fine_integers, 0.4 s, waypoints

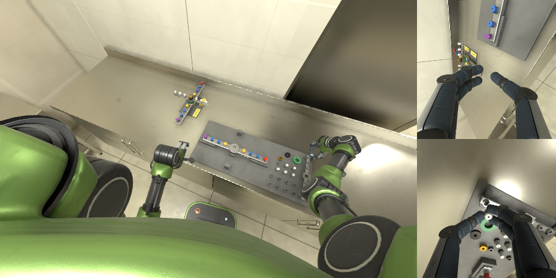R 595 -506 86, -7 -2 -100, -92 -39 7, 3, tips 0 -11 145, 12 9 146, -12 10 147. L 394 219 212, 77 0 -64, -64 0 -77, 13, tips 0 16 145, 12 -14 146, -12 -14 146. Base. Camera 96 14 941, 46 12 -88, 24 -97 0
59498,-50595,8593,25739,-16969,-731,330,0,-1086,14474,1151,880,14586,-1152,1027,14691,39403,21889,21237,-17025,17033,-7934,1314,0,1584,14506,1151,-1441,14649,-1151,-1441,14649,0,0,0

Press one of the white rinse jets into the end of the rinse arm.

59809,-51434,8575,25589,-17134,-687,0,0,-452,14210,1151,466,14484,-1152,232,14395,39414,21883,21228,-17030,17029,-7938,1340,0,1611,14514,1152,-1476,14661,-1152,-1476,14661,11,11,4
